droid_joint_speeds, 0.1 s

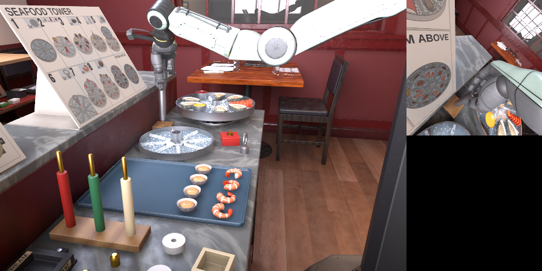R joints 46 55 55 -35 -95 63, 524 -612 164, 0 0 -100, -44 -90 0, 16, tips 20 37 148, 31 71 150, 8 74 150, -14 51 67. Torso joints 621. Base. Camera 959 430 404, -47 -81 -36, -86 50 0

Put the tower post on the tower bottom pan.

[0.00, 0.03, 0.03, 0.00, -0.05, -0.03, 0.99, 0.004, 0.015, -0.005, 0.000, -0.013, -0.001, -0.004, -0.010, -0.005, 0.000, 0.000, 0.000, 0.098, 0.000, 0.000, 0.00]
